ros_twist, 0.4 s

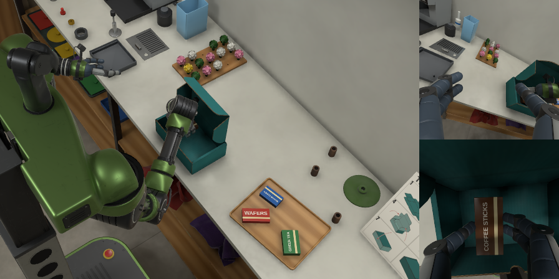R 551 146 67, 24 -1 -97, -2 -100 0, 43, tips 0 -30 145, 12 31 147, -12 29 147. L 408 421 225, 88 -7 -46, 11 -93 35, 92, tips 0 55 145, 12 -54 147, -12 -54 146. Base. Camera -167 -820 1679, 38 44 -81, 80 -60 5

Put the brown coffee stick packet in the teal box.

right_twist: {linear: {x: 0.002, y: -0.001, z: -0.071}, angular: {x: 0.00, y: 0.00, z: 0.00}}
right_gripper: {position: 0.029}
right_thumb: {thumb_x: 0.000, thumb_y: 0.000, thumb_z: 0.000}
right_index: {index_x: 0.000, index_y: 0.000, index_z: 0.000}
right_middle: {middle_x: 0.000, middle_y: 0.000, middle_z: 0.000}
left_twist: {linear: {x: 0.000, y: 0.000, z: 0.000}, angular: {x: 0.00, y: 0.00, z: 0.00}}
left_gripper: {position: 0.092}
left_thumb: {thumb_x: 0.000, thumb_y: 0.000, thumb_z: 0.000}
left_index: {index_x: 0.000, index_y: 0.000, index_z: 0.000}
left_middle: {middle_x: 0.000, middle_y: 0.000, middle_z: 0.000}
cmd_vel: {linear: {x: 0.000, y: 0.000}, angular: {z: 0.000}}
